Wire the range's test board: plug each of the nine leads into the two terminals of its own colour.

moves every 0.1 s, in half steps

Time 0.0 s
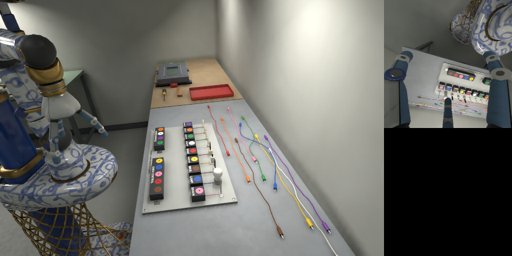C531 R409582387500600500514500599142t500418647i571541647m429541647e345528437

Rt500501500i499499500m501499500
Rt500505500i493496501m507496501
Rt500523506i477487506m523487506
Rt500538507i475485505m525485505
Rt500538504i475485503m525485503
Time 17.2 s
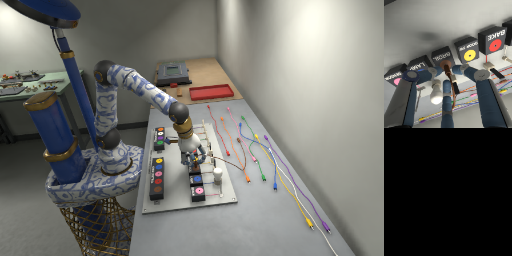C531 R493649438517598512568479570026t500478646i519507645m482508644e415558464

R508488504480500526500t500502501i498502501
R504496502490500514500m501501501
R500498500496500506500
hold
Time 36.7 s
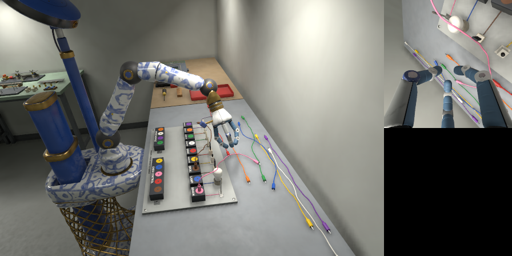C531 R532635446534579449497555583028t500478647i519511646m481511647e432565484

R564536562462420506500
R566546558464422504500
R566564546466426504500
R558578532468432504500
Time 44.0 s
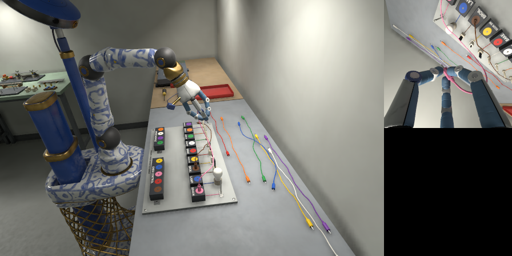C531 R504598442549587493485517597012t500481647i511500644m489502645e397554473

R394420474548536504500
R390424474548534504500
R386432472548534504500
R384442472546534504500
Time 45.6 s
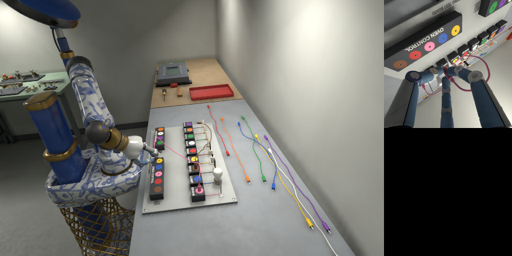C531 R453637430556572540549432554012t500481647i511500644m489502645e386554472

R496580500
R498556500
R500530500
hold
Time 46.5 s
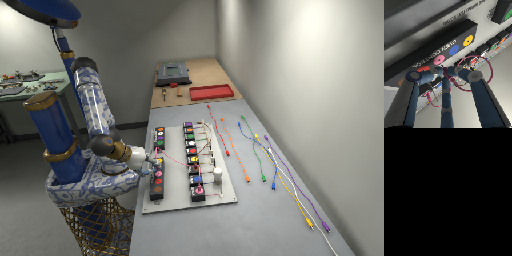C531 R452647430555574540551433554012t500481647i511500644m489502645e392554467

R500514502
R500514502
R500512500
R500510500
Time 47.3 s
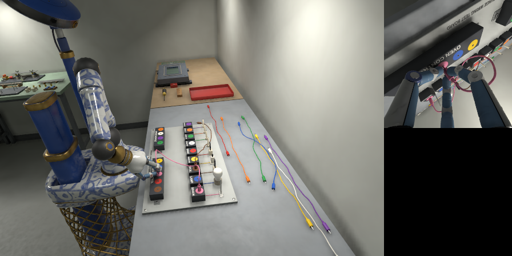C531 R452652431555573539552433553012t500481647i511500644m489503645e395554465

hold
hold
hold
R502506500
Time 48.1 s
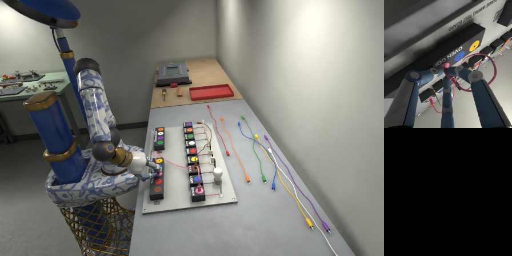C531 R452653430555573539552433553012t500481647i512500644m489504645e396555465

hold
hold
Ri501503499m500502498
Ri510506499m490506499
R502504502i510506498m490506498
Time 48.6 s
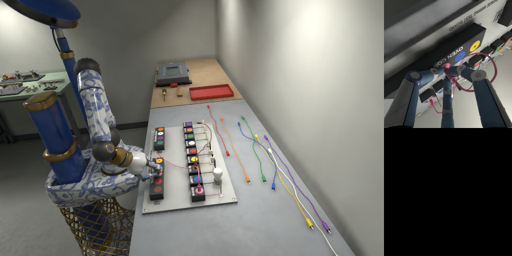C531 R452653430555573539552433553018t500482646i516504643m485507644e396555465

Ri510505498m489505498
Rt500497501i504502501m495502501
Rt500496501i499499502m500499502
Rt500495502m503498502
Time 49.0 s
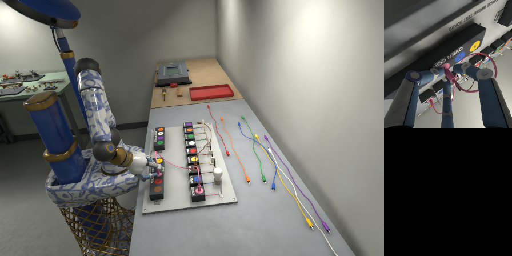C531 R452653431555574539552433553027t500482646i522506644m479510645e396555465

Rt500494502
Rt500494502i498499500
Rt500493502
Rt500493503m501500500
Rt500492503
R500502500500500504500
R500496500492500514500t500492503
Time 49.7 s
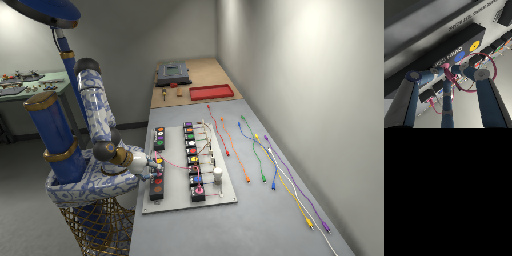C531 R452653431555574539552433553023t500482646i519505644m482508645e396555465

R502490502480500528500
R504482506470500542500
R508476506462500552500t500497501
R512474504460500554500t500503499i499502501m501500501
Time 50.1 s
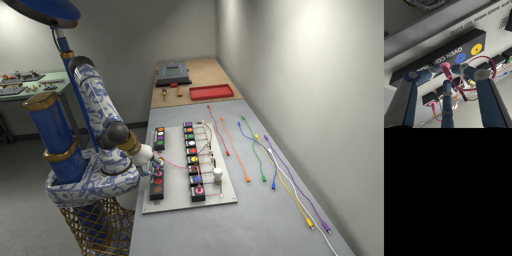C531 R452651431536590527565456562028t500474649i519505644m482508645e387554472

R512478504464500550500t500505498i498503501m501501501
R510486504472500540500t500505498i498503502
R506490504478502528500m501501501
R504496502488502516500i499502501
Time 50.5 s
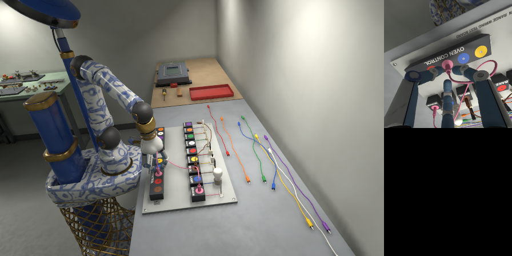C531 R453647432503600502574497568024t500480647i518508646m483509646e389554473

hold
Ri499501500
hold
hold
R498500500t500503500i498499500m503499500
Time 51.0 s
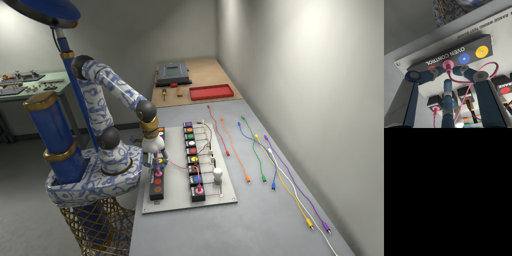C531 R454647432500600500574500567023t500480647i517510646m483510647e390554473

R498500502t500505500i496498500m504498500
R498502502t500505500i496498500m504497500
Rt500505500i496498500m505497500
Rt500505500i496497500m505497500
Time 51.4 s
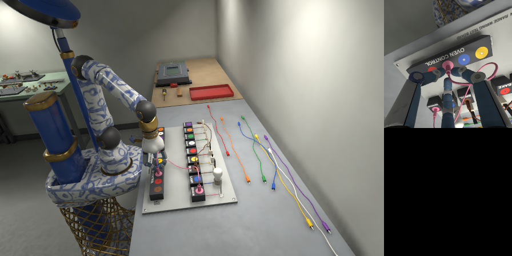C531 R453648432500600500574500567015t500485647i513508647m487508647e390554473

R500502500t500505500i496497500m505497500
R500510500t500505500i496497500m505497500
R500518500t500505500i495498500m505497500
R500522500t500501499i498500499m502499499
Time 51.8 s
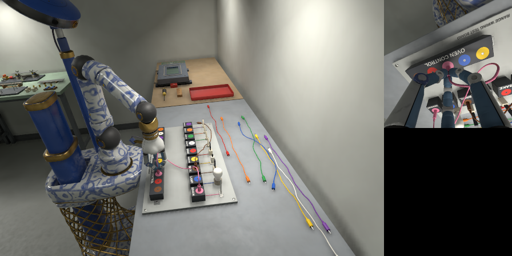C531 R453649432500600500574500567003t500491647i510505647m492505647e390554473

R500526500t500507496i491495495m509495495
R500524500
R500516500
hold
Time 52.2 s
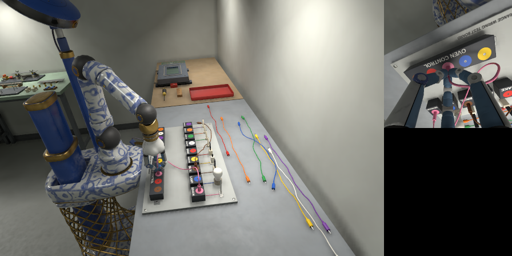C531 R453650432501600500574500567002t500492646i509505646m492504647e391554473

hold
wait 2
R500508502t500505498i493497497m507496497
R500500502t500498500i500500499m500501499
R500498500t500490500i507505500m492505500
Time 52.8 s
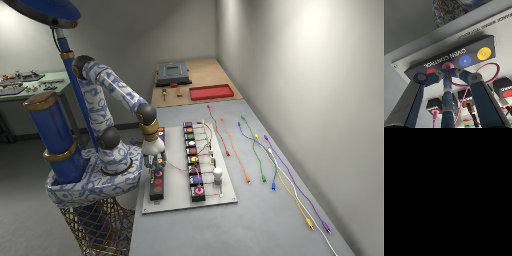C531 R453650432500600500574500567005t500490647i510505646m491504647e391554473

R500494500t500487500i510506500m489507500
R500476504t500489500i509506500m490507500
R504452510500502500500t500495500m494504500
R512428530500512502500i502501500m498501500
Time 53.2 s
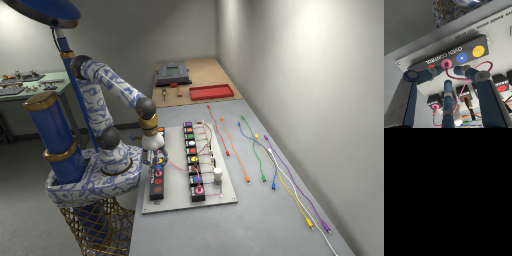C531 R454643434500600500575500566028t500478647i519511646m481511646e389554474

R522416556500526504500
R534420586502538504500
R544434608502546506500
R550454620504552506500
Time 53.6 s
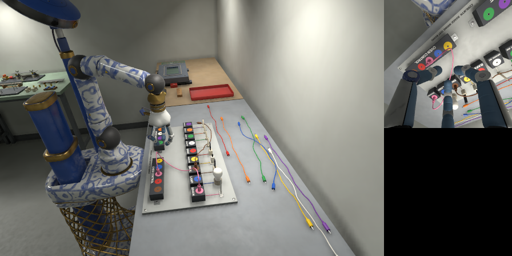C531 R461628452497600500590503543028t500478647i519511646m481511646e385554476

R550470628504556506500
R550482630504560508500
R552490632504562508500
R554498632504564508500
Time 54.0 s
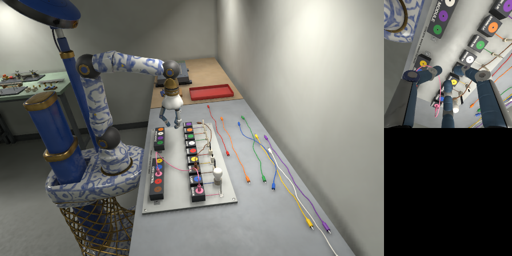C531 R470624476492600503600507507028t500478647i519511646m481511646e393554476

R552502632504564506500
R552508632504566506500
R552510632504566506500
R552516632506564506500
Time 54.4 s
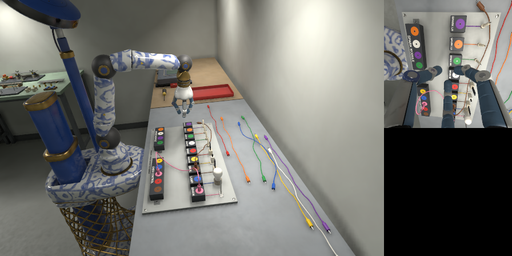C531 R481625507490599509589513457028t500478647i519511646m481511646e408556477

R550522632506562506500
R550530630504560506500
R550538628504558506500
R548552624504554504500
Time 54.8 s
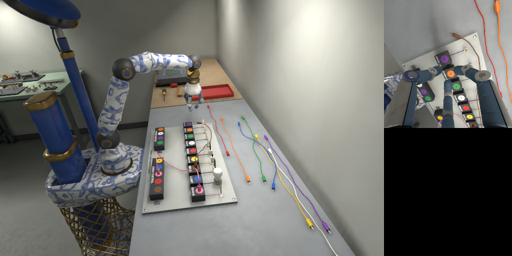C531 R491632534490598515563518424028t500478647i519511646m481511646e425562483

R544566614504548504500
R536580590504540502500
R526584562504530502500
R514574534502516500500
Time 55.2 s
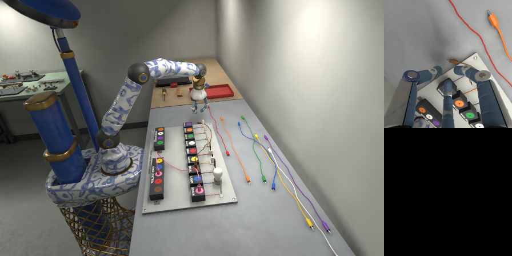C531 R498648551491598518541521411028t500478647i519511646m481511646e437570493

R506558516
R502532504
R500510500
hold
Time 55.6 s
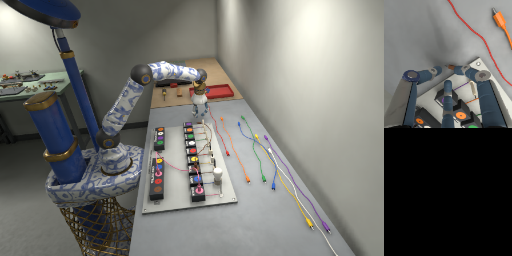C531 R498654552491598518541520411028t500478647i519511646m481511646e439572494

hold
R498518500500504500500
R498536502502506500500
R496544502502506500500
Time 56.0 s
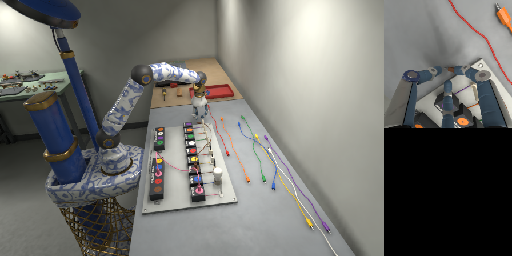C531 R498658552492598519538521410028t500478647i519511646m481511646e439572494

R496540502500506500500
R496536500
R498530500
R500522500
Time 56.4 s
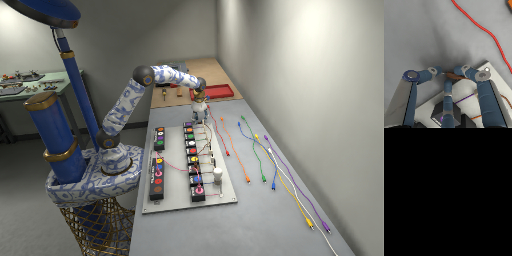C531 R497665553492598519536521409028t500478647i519511646m481511646e441574495

R500514500
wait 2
R500502500m499502501
Rm499503501
Ri491495501m500502501
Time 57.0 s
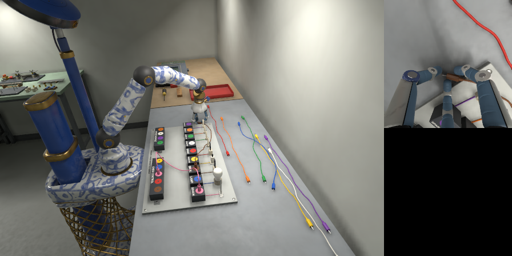C531 R497667553492598519536521409027t500478647i519511646m482509646e441574496

Ri481489491m501501501
Ri479488487m517492494
Ri480489485m522490487
Ri480492484
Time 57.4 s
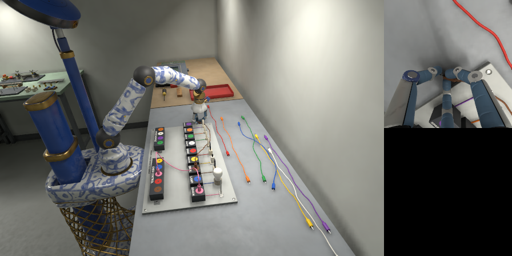C531 R497667553492598519536521409014t500478647i507497640m486505645e441574496

Ri478497484m519493488
Ri479501486m517494490
Ri488507494m513491491
Ri495501496m507495494
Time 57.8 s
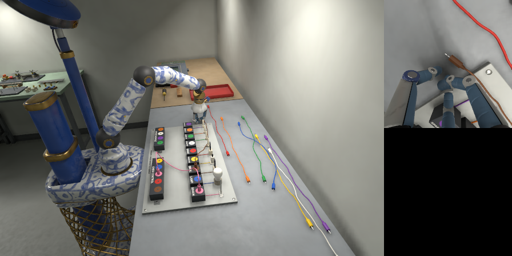C531 R497667553492598519536521409010t500478647i488494625m498503638e441574495

Rm506496495
hold
hold
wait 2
Ri498499499m510493494
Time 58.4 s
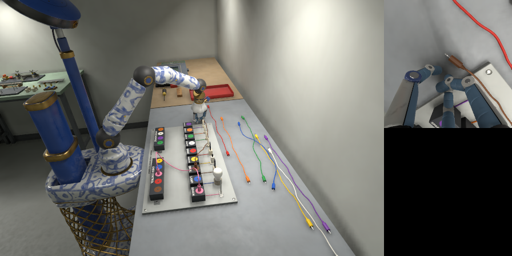C531 R497667553492598519536521409011t500478647i485493622m500501637e441574496

Ri507503511m506495498
Ri510505513m503497500
Ri511506513
Ri510506511
